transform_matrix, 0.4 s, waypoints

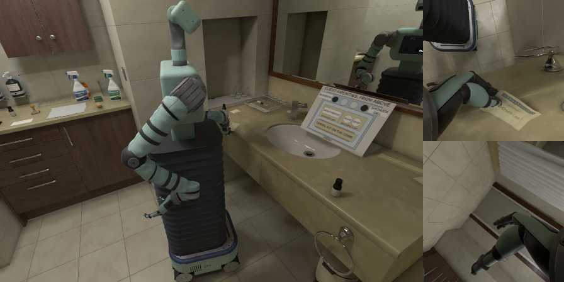R -212 -231 293, -71 62 -34, -60 -78 -18, 81, tips 13 -10 103, 18 89 104, 3 90 105. L 299 313 348, 62 70 -35, 23 26 94, 0, tips 11 -34 106, 19 -44 106, 4 -47 107. Base. Camera -46 -976 1028, 14 85 -50, 98 -20 -6
right matrix: 0.379 -0.597 -0.707 -0.212 -0.075 -0.781 0.620 -0.231 -0.923 -0.182 -0.340 0.293; gripper: 0.081; thumb: 0.013 -0.010 0.103; index: 0.018 0.089 0.104; middle: 0.003 0.090 0.105
left matrix: -0.748 0.229 0.623 0.299 0.663 0.260 0.702 0.313 -0.001 0.938 -0.346 0.348; gripper: 0.000; thumb: 0.011 -0.034 0.106; index: 0.019 -0.044 0.106; middle: 0.004 -0.047 0.107
base: 0.000 0.000 0.000

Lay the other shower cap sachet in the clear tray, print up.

right matrix: 0.376 -0.598 -0.708 -0.211 -0.072 -0.781 0.621 -0.231 -0.924 -0.182 -0.336 0.293
left matrix: -0.749 0.222 0.624 0.299 0.662 0.258 0.703 0.315 -0.005 0.940 -0.341 0.358; thumb: 0.013 -0.042 0.104; index: 0.017 -0.037 0.104; middle: 0.004 -0.041 0.105
